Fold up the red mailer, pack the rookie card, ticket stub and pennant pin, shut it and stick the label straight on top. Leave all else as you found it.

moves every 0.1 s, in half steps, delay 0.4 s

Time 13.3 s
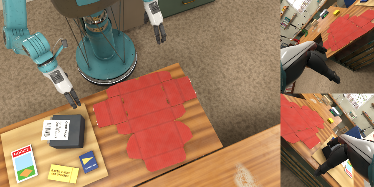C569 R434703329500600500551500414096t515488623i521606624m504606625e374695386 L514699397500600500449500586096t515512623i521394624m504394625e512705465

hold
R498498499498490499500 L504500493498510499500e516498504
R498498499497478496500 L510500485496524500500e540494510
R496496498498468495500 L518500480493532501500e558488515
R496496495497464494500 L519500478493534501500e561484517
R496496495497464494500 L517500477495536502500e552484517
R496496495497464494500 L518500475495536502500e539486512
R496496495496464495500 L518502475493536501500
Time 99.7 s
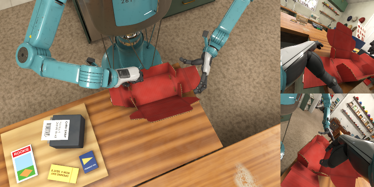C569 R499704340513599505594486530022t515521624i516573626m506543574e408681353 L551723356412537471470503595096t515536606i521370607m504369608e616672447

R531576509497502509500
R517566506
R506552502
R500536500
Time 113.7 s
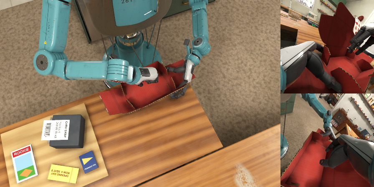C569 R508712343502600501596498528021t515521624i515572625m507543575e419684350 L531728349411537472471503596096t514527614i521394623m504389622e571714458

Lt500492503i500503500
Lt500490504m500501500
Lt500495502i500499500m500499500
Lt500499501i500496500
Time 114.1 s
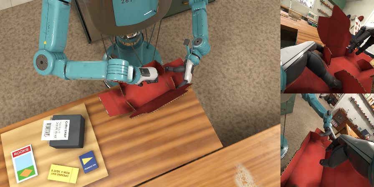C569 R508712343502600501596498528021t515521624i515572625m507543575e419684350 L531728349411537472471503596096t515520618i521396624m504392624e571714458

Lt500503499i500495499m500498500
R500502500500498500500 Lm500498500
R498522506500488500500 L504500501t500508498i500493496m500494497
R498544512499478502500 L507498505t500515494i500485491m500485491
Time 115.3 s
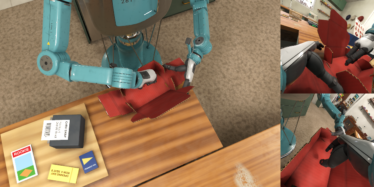C569 R507727346500600500587500549021t515521624i515572625m507543575e420688354 L532727350411537472471503596096t515535608i521372608m504372610e572713459

hold
Rt499501500
hold
Ri499502501
Rt498502501
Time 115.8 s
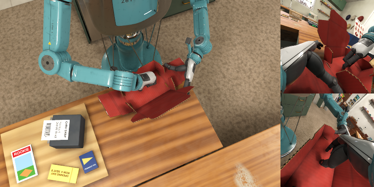C569 R507729346501600500587500549022t516520624i515572625m507543575e421689354 L532727350411537472471503596096t515537606i521370607m504370608e572713459

hold
Rt498503500
R498522499 Lt503498504i504499501m500503505
Li505498499
Ri499503500 Li504497499
Lt503499503i502496498m500502504
Lt503499502
Lt502499502i500497498m500500502
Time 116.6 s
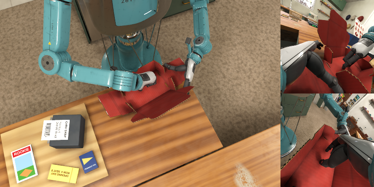C569 R507729346501600500587499549022t515520624i515571626m507543575e421689354 L532727350411537472471503596096t518535609i524369607m504372612e572713458

Rt499503500 Lt497498502i500496497m500497500
hold
Rt498503500i500503500 Lt497498501i500497497m500496499
Ri500503501 Lt499500500i500497497m500496499
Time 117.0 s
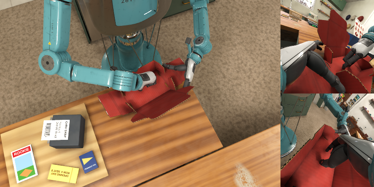C569 R507729346501600500587500549022t515521624i515572625m507543575e421689354 L532727350411537472471503596096t521534612i526364604m504373615e572713459

hold
R498522499502500501500t498503500i500503501 Lm500497499
R498522499 Lm500497499
L498502499i500499500m500497499
L481508512504498501500m500497499
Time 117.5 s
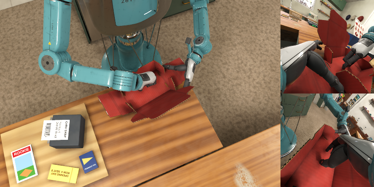C569 R507729346501600499587500549022t515521624i515572625m507543575e421689354 L532727350411537472471503596096t517531614i526360600m504367614e572713459

L461514526506498502500m500497499
L462514529504496501500i500499499m500497499
L475508521500496500500i500498498m500497499
Ri499504501 L484504515498496499500i501497496m500497499
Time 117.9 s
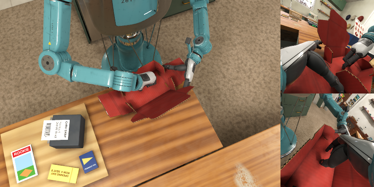C569 R507729346500600500587500549022t516521625i515572625m507543575e421689354 L531728351412537472471503596096t517531614i526358599m504364613e571714460

Rt497504500 L484504514i501497496m500497498
L484504514498498499500i502497496m500497498
Ri499504500 L485504512498496499500i502497496m500497498
L483504505498492499500i501498497
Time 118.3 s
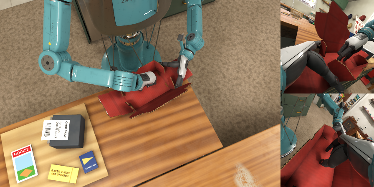C569 R507729346500600500587500549022t516521625i515572625m507543575e421689354 L525729356412537470468502595096t517531614i526356597m504360611e566715465

Ri500504500 L484502498500486500500i499500500m500498499
Ri500504500 L483502494500482500500i499503504m500498499
L486502493500482500500i499505508m500498499e446504515
Rt497503499 L489502494500488500500i499507509m500498498e468502507
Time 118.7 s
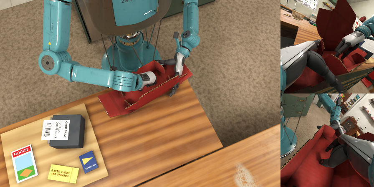C569 R507729346500600500587500549021t515521625i515572625m507543575e421689354 L522730358414537466464504593096t517531614i528351590m504356609e562715469

Li500507509m500497498
Li501508509
hold
Lt500501499i502507507m500498498
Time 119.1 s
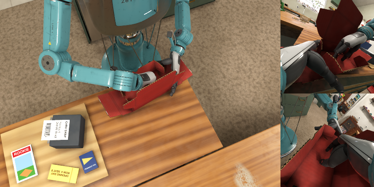C569 R507729346500600500587501549021t515522625i515573625m507543575e421689354 L520730357419537455453504588096t517531614i526354594m504353608e552716472

Ri499504501 Li501507507
Lt499497502i499514513m500506505
L495502496t498487506i494538525m500537517
Ri500504502 L496502494503502499500t499487506i493542525m500537516e509500493
